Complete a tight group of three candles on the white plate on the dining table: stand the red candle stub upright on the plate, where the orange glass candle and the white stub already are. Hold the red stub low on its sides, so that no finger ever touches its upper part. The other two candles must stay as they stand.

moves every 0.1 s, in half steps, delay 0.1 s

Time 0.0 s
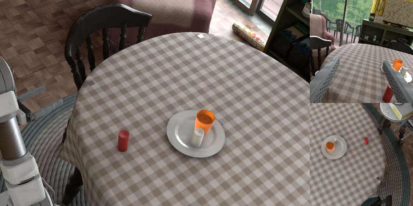C549 R452777493570507571571487431080e430693427

hold
R512506508497500503500
R530516520493500509500
R553528530487502516500
R573536535483502522500
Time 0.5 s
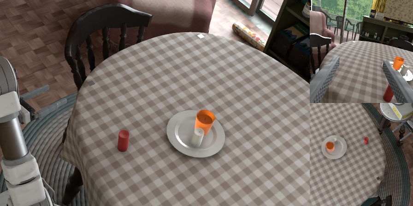C549 R457780496570514570572488431080e434692427

R587542531482502525500
R592546523481502527500
R591550510479502528500
R592550499479502528500
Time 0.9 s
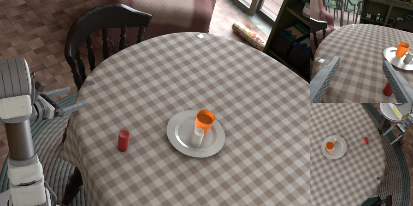C549 R475789501567535566572492431080e444689425

R592552488480502525500
R587552481480502525500
R586556473480502525500
R581556466481502527500
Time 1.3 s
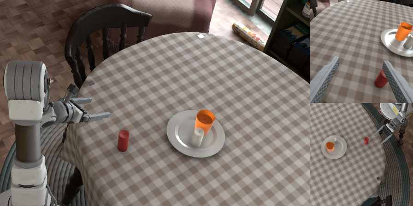C549 R491798499560553559572495431080e452688423

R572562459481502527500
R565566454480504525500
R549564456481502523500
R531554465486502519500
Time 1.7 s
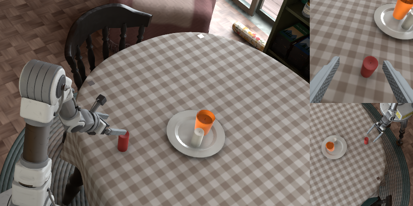C549 R506811491550571550571498430080e460689424

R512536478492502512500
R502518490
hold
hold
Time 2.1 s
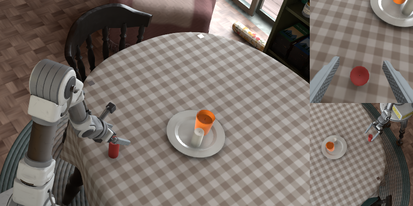C549 R508817487546576546571500429080e466690426

hold
R498510496500510500500
R494524492500520500500
R491536489500530500500e473524550
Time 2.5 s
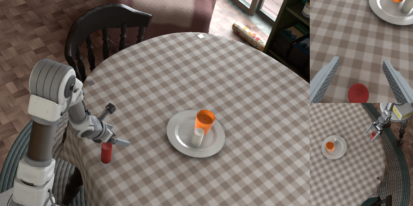C549 R508819486547576544568500426080e465691427

R489542485500536500500e468530559
R487544484500540500500e469534561
R486546482500538500500e476536557
R482552483500528500500
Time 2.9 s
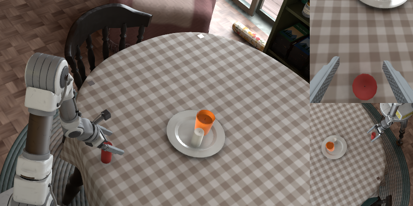C549 R505828483558576529545500411080e459698441

R480558484500514500500
R482550488500506500500
R487536490
R492518497
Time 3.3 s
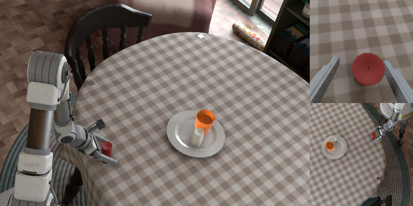C549 R502838480560576525538500408080e458705450

hold
R500500500
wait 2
R492500492
R486500486
R485500485
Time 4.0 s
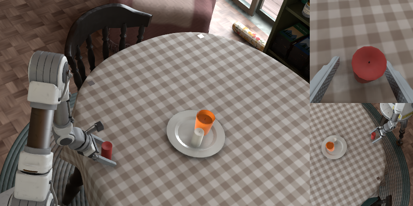C549 R501839479560576525538500408080e458706450

R488500488
hold
hold
R500500500
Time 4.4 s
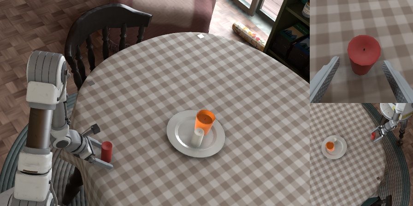C549 R499839477560576525538500408080e457705450

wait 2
R500500500500500500460
R500500500500500500460
R500500500500500500460
R500500500500500500460
R500500500500500500460
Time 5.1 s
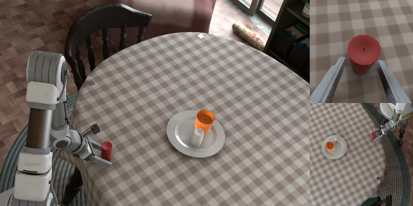C549 R499839477560576525538500408044e457705450

R500500500500500500463
hold
hold
R503486503
R511464506500502500500
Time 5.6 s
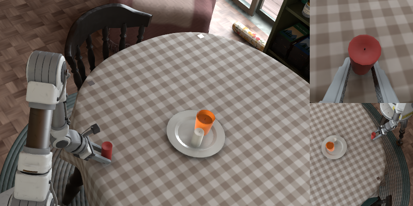C549 R499838477560576525538500408036e457705449

R535448516500508500500
R563452532500516500500
R587462544499522498500
R598474548499524498500
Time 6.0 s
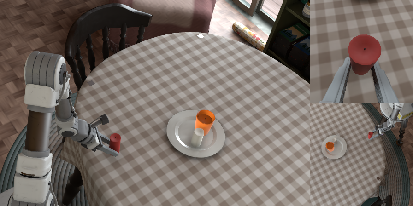C549 R510829483562576519529500404036e459700443

R598482548500526500500
R601488549500528500500
R600492547500530500500
R600498547499530498500
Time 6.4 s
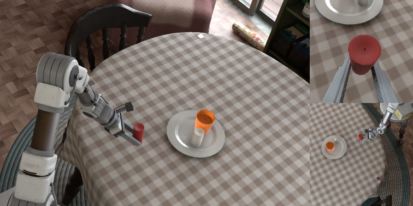C549 R530826493564577506510500400036e468706448

R599500546502528499500
R600502547502528499500
R601504545502526499500
R599508546500522500500
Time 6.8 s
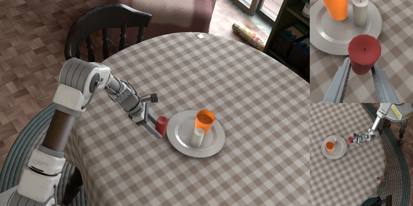C549 R551827502564577493489500401036e481717454

R592510540502516499500
R581512534501510497500
R565512525501504497500
R546512516
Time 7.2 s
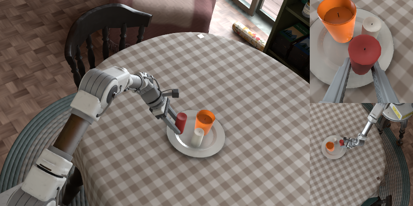C549 R567830509563576487481499402036e492729458

R527508508
hold
hold
hold
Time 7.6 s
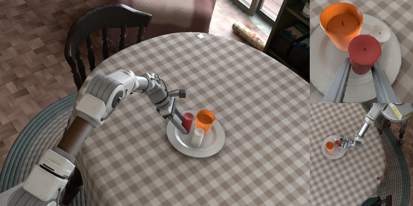C549 R571831510564576488481500402036e494732459

hold
hold
R506508500
R511518500
R513526499
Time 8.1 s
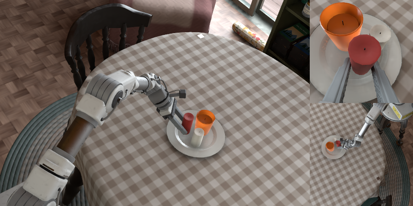C549 R571832510564576488481500402036e494732459

R507522501
R504520500
R503516501
R500512500
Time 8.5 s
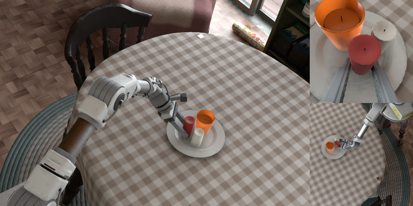C549 R573836510564576488481500402036e495736460

R500508500
R500504500
R500502500
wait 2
R500502500500500500512
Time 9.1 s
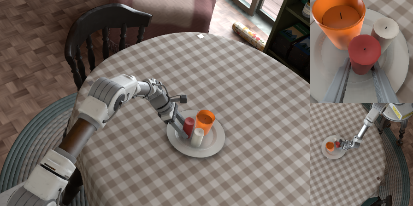C549 R573838510564576488481500402036e495737460

hold
hold
hold
R492490501
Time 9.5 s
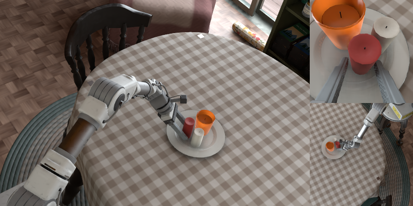C549 R573838510564576488481500402048e495738461

R478474505
R462450507
R448432511
R439416510498500501532
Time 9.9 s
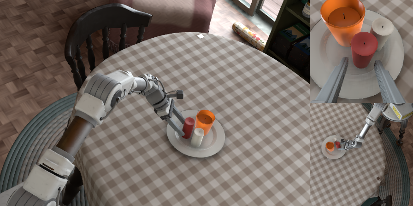C549 R566829511564576488481500402048e491730459

R436408513
R446416511
R458432509
R476456504500502500500
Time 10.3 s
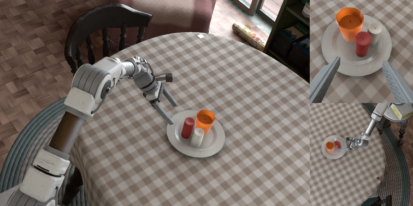C549 R556814514564576488482500402080e485721456

hold
hold
hold
hold
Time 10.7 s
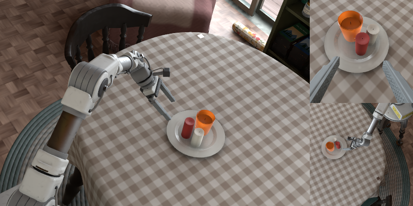C549 R554810514564576488481500402080e483718454

hold
hold
hold
hold
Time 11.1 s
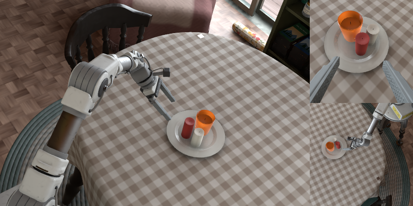C549 R554810514564576488481500402080e483718455

hold
hold
hold
hold
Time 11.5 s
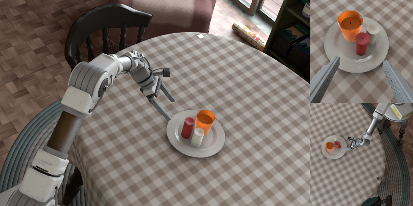C549 R554810514564576488481500402080e483718455

done
